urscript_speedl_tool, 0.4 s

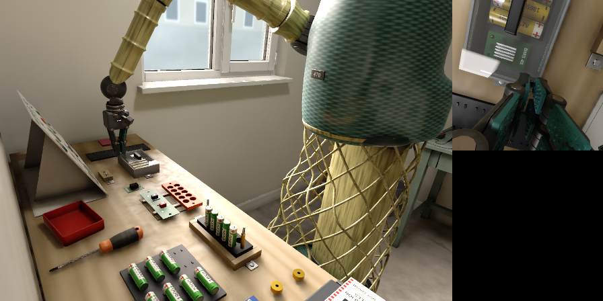R -385 428 1012, 0 100 -1, -77 -1 -64, 7. Base. Camera 484, 2 38 93, 100 -6 0

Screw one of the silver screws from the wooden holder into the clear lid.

speedl(in_tool([0.013, -0.026, 0.000, 0.01, -0.01, 2.17]), a=5)
rq_move(254)
set_base([0.000, 0.000, 0.000])
